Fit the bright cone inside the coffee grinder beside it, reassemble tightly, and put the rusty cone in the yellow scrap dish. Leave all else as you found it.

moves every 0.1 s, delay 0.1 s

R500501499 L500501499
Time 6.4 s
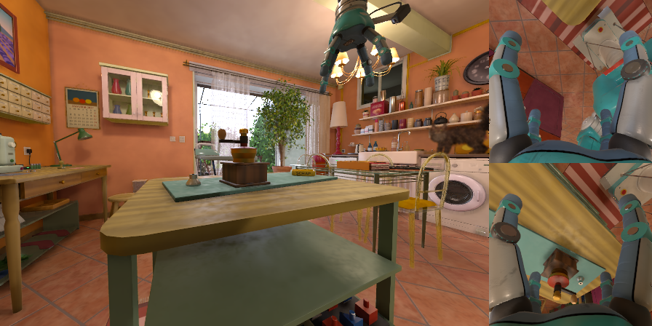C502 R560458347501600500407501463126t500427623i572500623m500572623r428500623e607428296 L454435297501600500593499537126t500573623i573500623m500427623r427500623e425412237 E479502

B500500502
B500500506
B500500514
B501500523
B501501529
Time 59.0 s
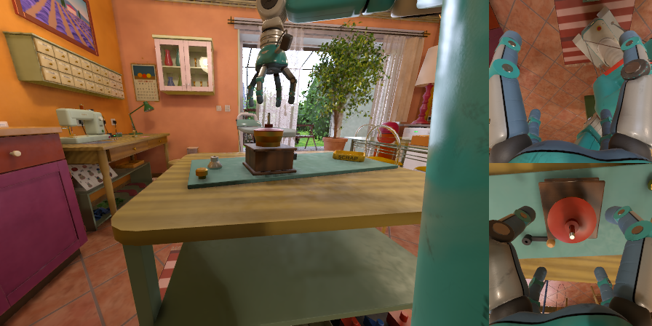C514 R519489370502600501415501553102t500442623i557500623m500557623r443500623e583444339 L430432270501600500570500571126t500573623i573500623m500427623r427500623e422415207 E455514

hold
hold
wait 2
R501506500
R501514500
R501526500
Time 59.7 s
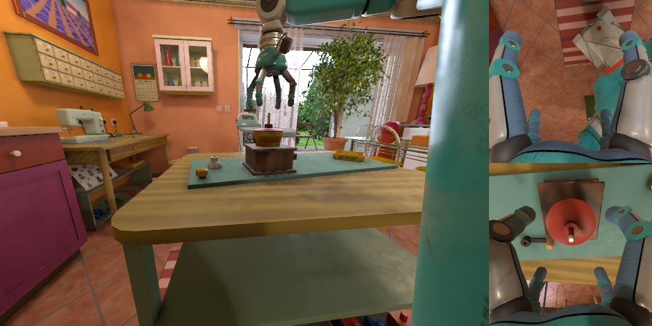C514 R519492370501600501415501553102t500442623i557500623m500557623r443500623e583445339 L430432270501600500570500571126t500573623i573500623m500427623r427500623e422415207 E455514

R501535500
R500536500
R500532500
R500523500
R501514499
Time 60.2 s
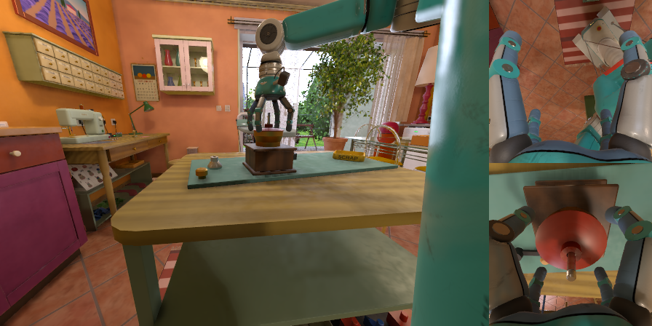C514 R519508371502600501415501553102t500442623i557500623m500557623r443500623e583449341 L430432270501600500570499571126t500573623i573500623m500427623r427500623e422415207 E455514

R501507499
R501502499500501500500
hold
R500500500
Rt500505500i495500500m500496500r504500500
R500501499500499500500t500506500m500495500r505500500
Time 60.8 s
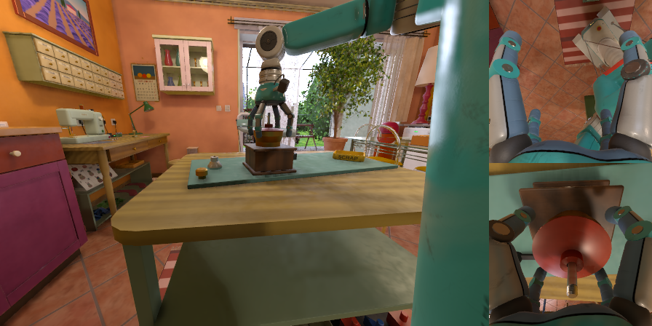C514 R519510371502600501416501554101t500443623i557500623m500557623r443500623e583449341 L430432270501600500570500571126t500573623i573500623m500427623r427500623e422415207 E455514

Ri495500500m500495500r505500500
R500501499500499500500i494500500m500495500r505500500
Ri495500500m500495500r505500500
Rt500501500i495500500m500495500r505500500
Rt500503500i495500500m500495500r505500500
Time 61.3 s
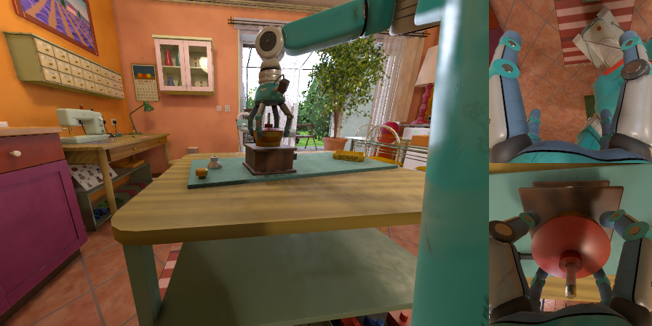C514 R518510370502600500415501553087t500448623i549500623m500549623r451500623e583449341 L430432270501600500570500571126t500573623i573500623m500427623r427500623e422415207 E455514

Rt500504500i499500500m500495500r505500500
Rt500504500m500495500r505500500
Rt500503500m500499500r501500500
Rt500499500
Rt500506500i489500500m500490499r510500499
Rt500513499i479500498m500479497r520500497
Rt500518497i473500495m500473494r527500494
R501499499m500474495
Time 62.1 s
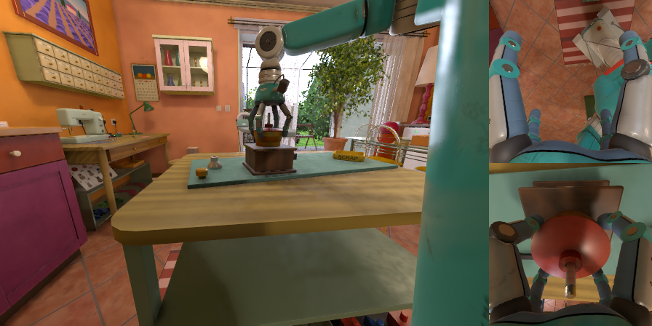C514 R518510370502600500415501553078t500453623i547500623m500545623r455500623e583449341 L430432270501600500570500571126t500573623i573500623m500427623r427500623e422415207 E455514

R501496499m500475495r525500495
R500491499t500516498e500494497
R500486499
R500482499
R500475499
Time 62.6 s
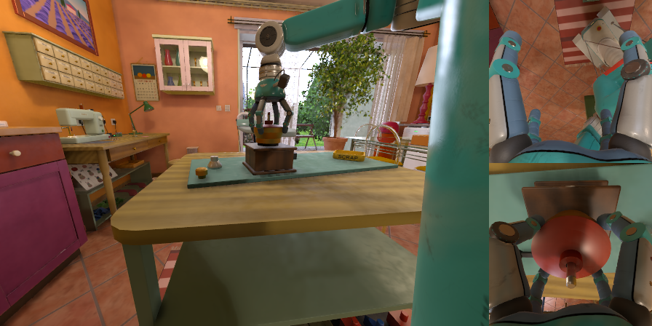C514 R518505370502600500415501553078t500454623i547500623m500545623r455500623e583447340 L430431270501600500570500571126t500573623i573500623m500427623r427500623e422414207 E455514

R500470499
R500467499
R500468499
R500469499
R502472499
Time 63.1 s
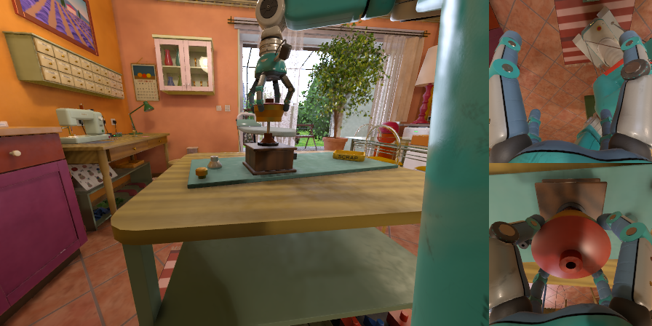C514 R518490370502600500415501553078t500454623i547500623m500545623r455500623e582444339 L430431270501600500570500571126t500573623i573500623m500427623r427500623e422415207 E455514

R512479500
R525487502
R540495504
R548501505
R551509505
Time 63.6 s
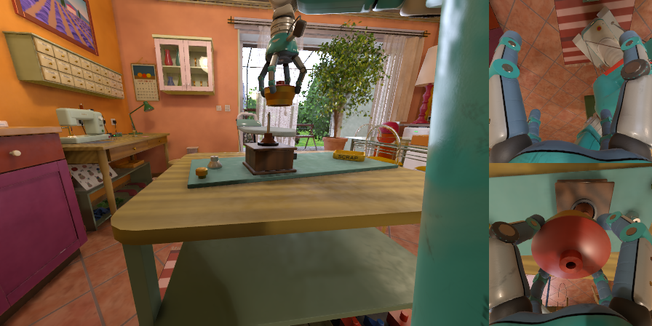C514 R531482372502600500415501553078t500454623i547500623m500545623r455500623e592448336 L430431270501600500570500571126t500573623i573500623m500427623r427500623e422415207 E455514

R549518505
R541531504
R530541503
R517548501
R508551500500501500500
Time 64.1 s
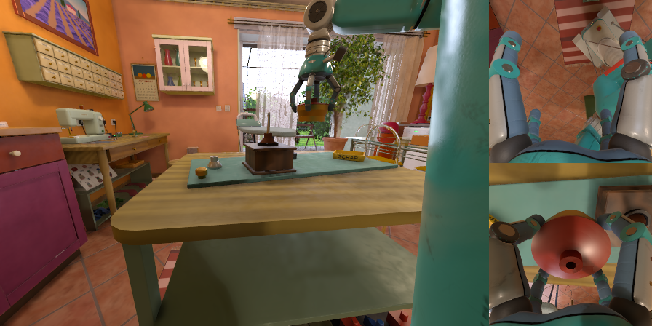C514 R552498375502600500415501553078t500454623i547500623m500545623r455500623e606458329 L430431270501600500570500571126t500573623i573500623m500427623r427500623e422415207 E455514

R503549500
R501544499
R501531499
R500519499
R500508500
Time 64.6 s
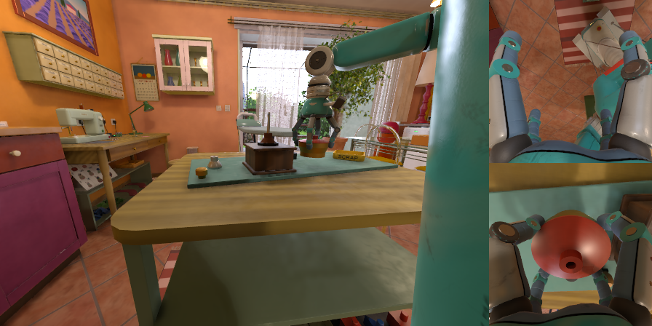C514 R553520375502600500415502553078t500454623i547500623m500545623r455500623e607459328 L430431270501600500570500571126t500573623i573500623m500427623r427500623e422414207 E455514

hold
hold
hold
R500503499
R500507499
R500510499
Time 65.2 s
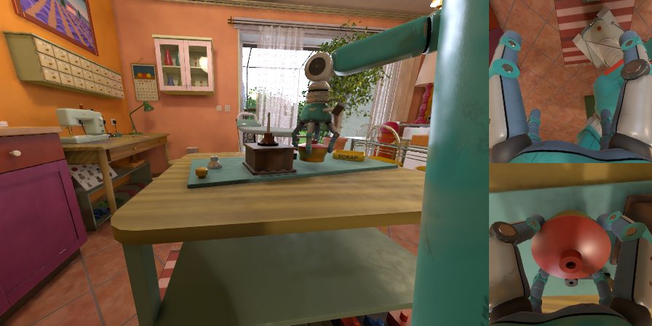C514 R553522375502600500415501553078t500454623i547500623m500545623r455500623e607459329 L430431270501600500570500571126t500573623i573500623m500427623r427500623e422415207 E455514

R501510500
R500508500
R500505499
R500502499
hold
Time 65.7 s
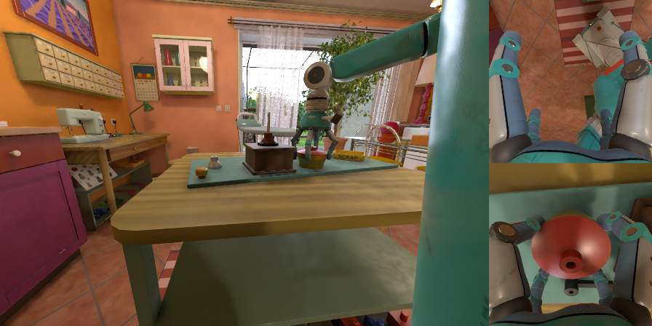C514 R553527375502600500415501553078t500454623i547500623m500545623r455500623e606459329 L430431270501600500570500571126t500573623i573500623m500427623r427500623e422415207 E455514

hold
R501501499t500512499i480500497m500481497r519500497
R501500499501499500500t500504500i493500500m500493500r507500500
Rt500499500i501500500m500501500r499500500
Rt500498500i502500500m500502500r498500500
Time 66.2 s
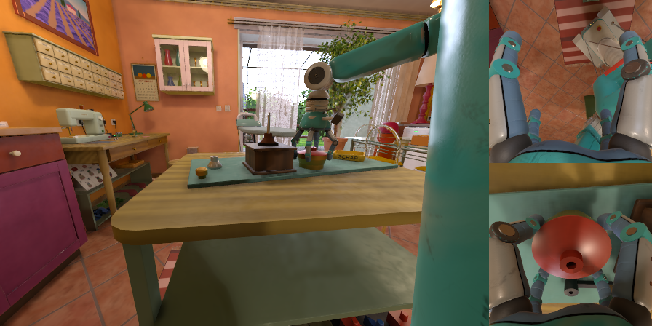C514 R553527375502600501415501553080t500453623i548500623m500546623r454500623e606459329 L430431270501600500570500571126t500573623i573500623m500427623r427500623e422415207 E455514

R500499500t500497500i503500500m500503500r497500500
R500497499t500496500i504500500m500504500r496500500
R500492499t500491500i510500500m500510500r489500500
R500487499i508500500
R500479500i505500500r493500500
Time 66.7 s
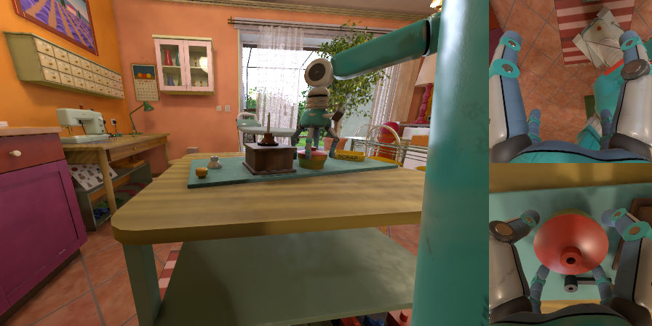C514 R553523375502600501415501553098t500444623i556500623m500555623r445500623e607459329 L430431270501600500570500571126t500573623i573500623m500427623r427500623e422415207 E455514

R499473500
R490470498
R479469497
R468468496
R462466495
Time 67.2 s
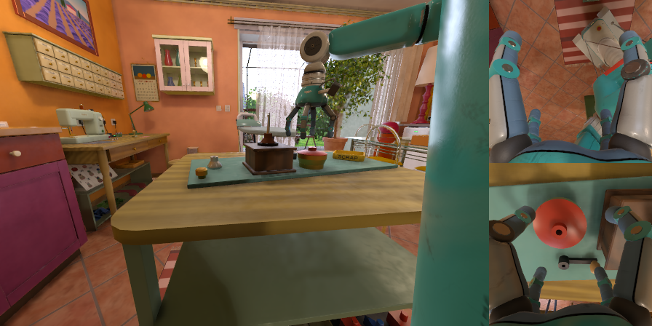C514 R545507374502600501415501553102t500442623i558500623m500557623r442500623e603456331 L430431270501600500570500571126t500573623i573500623m500427623r427500623e422415207 E455514

R459467494
R457468494
R459471494499501500500e467480513
R464476495
R474486496
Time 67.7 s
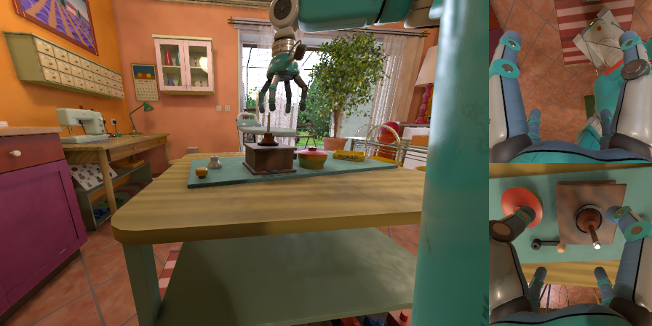C514 R523490371502600500416501554102t500442623i558500623m500557623r442500623e586447339 L430432270501600500570500571126t500573623i573500623m500427623r427500623e422415207 E455514

R484496497
R493500499
R498501499
hold
hold
hold
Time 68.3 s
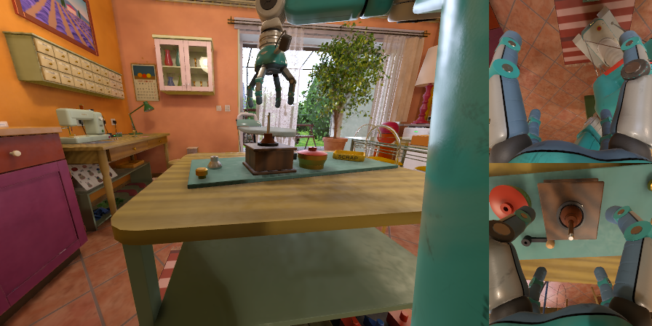C514 R518489370502600500416501554102t500442623i558500623m500557623r442500623e583446340 L430432270501600500570500571126t500573623i573500623m500427623r427500623e422415207 E455514

hold
R501507500t500510500i492500500m500492500r507500500
R501515500t500514500i489500500m500488500r511500500
R501527499i489500500m500488500r511500500
R500536499i489500500m500488500r511500500
R501539500i488500500m500488500r511500500
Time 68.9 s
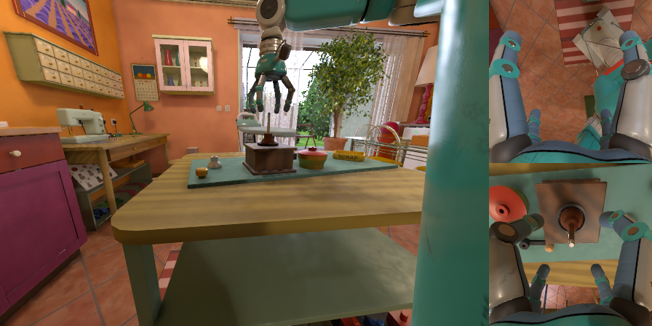C514 R519497370502600500415501553078t500455623i547500623m500546623r452500623e584448341 L430432270501600500570499571126t500573623i573500623m500427623r427500623e422415207 E455514

R501535500t500503500i488500500m500488500r512500500
R500525500t500505500i488500500m500488500r512500500
R500515499t500511500i487500500m500488500r512500500
R500507499t500512500i494500500m500494500r508500500
Rt500512500i494500500m500495500r506500500
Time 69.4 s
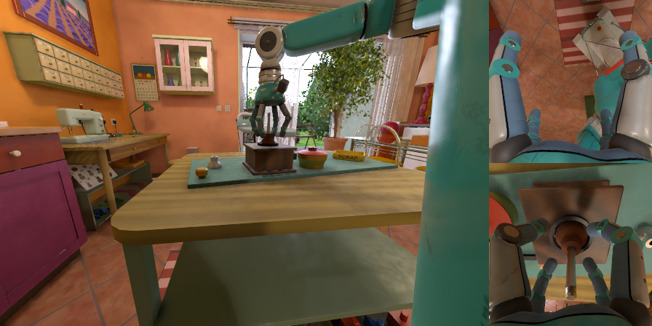C514 R519511370502600500415501553052t500464623i530500624m500529623r469500624e584451342 L430432270501600500570499571126t500573623i573500623m500427623r427500623e422415207 E455514

Rt500502500i495500499m500495499r505500499
Rt500506498i486500496m500487496r513500496
Rt500506500i494500500m500495500r506500500
Rt500505500i496500501m500497501
R501501499500499500500t500503501i498500502m500499502r502500502
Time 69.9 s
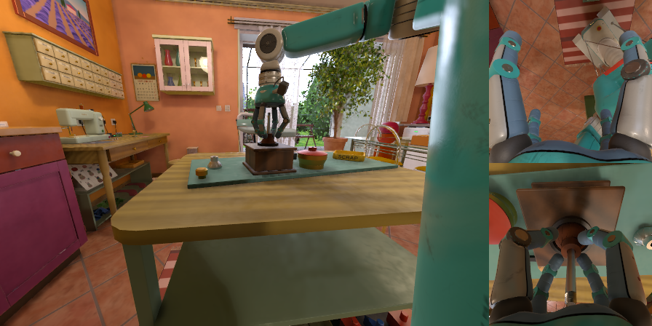C514 R518511370502600500415501553032t500475623i520500622m500520622r479500622e584451342 L430432270501600500570500571126t500573623i573500623m500427623r427500623e422415207 E455514

Rt500504500i496500500m500496500r504500500
Rt500505500i494500500m500495500r505500500
Rt500505500i494500500m500495500r506500500
Rt500505500i499500500m500495500r505500500
Rt500505500i500500499m500500499
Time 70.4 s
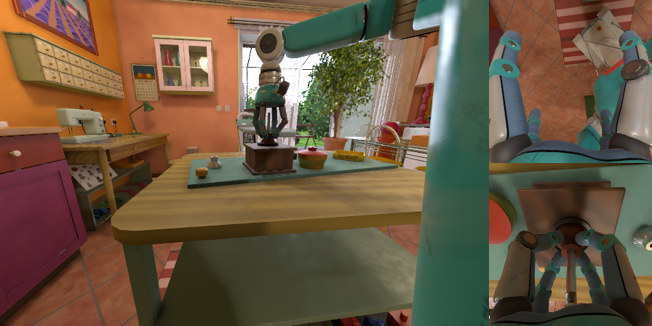C514 R519511370502600500415501553023t500481623i517500624m500517624r483500624e584451342 L430432270501600500570499571126t500573623i573500623m500427623r427500623e422415207 E455514

Rt500505500r501500499
Rt500501499i495500498m500496498r504500498
Rt500509495i482500491m500482492r517500491
Rt500518489i471500482m500470482r528500482
Rt500523485i465500475m500466475r534500474
R500498499t500520487i469500478m500469479r530500478
R500496499t500515491i474500484m500475485r525500484
